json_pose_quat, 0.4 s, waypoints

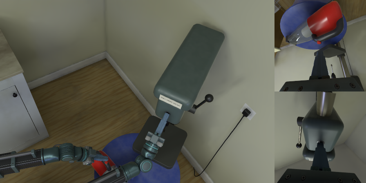R 998 -149 1180, 77 41 49, -47 89 0, 0. L 714 -75 898, 68 -25 -69, 35 94 1, 0. Camera 476 -542 2189, 38 46 -80, 82 -56 8
{"right": {"position": [0.998, -0.149, 1.180], "rotation": [0.839, -0.123, 0.489, 0.206], "gripper": 0.000}, "left": {"position": [0.714, -0.075, 0.898], "rotation": [0.386, 0.166, 0.905, -0.067], "gripper": 0.000}}

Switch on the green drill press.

{"right": {"position": [0.970, -0.162, 1.179], "rotation": [0.839, -0.122, 0.489, 0.206], "gripper": 0.040}, "left": {"position": [0.717, -0.074, 0.875], "rotation": [0.326, 0.169, 0.928, -0.058]}}
